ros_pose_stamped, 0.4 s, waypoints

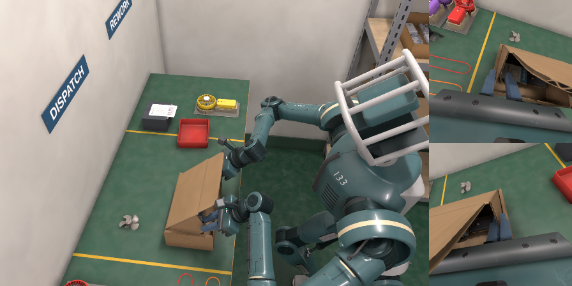R 502 -118 126, 75 -2 -66, -4 -100 -2, 2. L 482 103 145, 75 -1 -67, 1 -100 2, 22. Base. Camera 389 685 1120, 8 -69 -72, -99 -11 0
right_pose: {position: {x: 0.5020, y: -0.1176, z: 0.1264}, orientation: {x: -0.911, y: 0.024, z: -0.411, w: 0.003}}
right_gripper: {position: 0.0023}
left_pose: {position: {x: 0.4825, y: 0.1035, z: 0.1446}, orientation: {x: 0.913, y: 0.008, z: 0.408, w: 0.009}}
left_gripper: {position: 0.0217}
base: {forward: 0.0000, left: 0.0000, turn_left: 0.000}

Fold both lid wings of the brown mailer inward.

right_pose: {position: {x: 0.5024, y: -0.1177, z: 0.1235}, orientation: {x: -0.914, y: 0.023, z: -0.406, w: 0.003}}
right_gripper: {position: 0.0000}
left_pose: {position: {x: 0.4835, y: 0.1555, z: 0.1645}, orientation: {x: 0.913, y: -0.004, z: 0.408, w: 0.014}}
base: {forward: 0.0000, left: -0.0001, turn_left: 0.000}
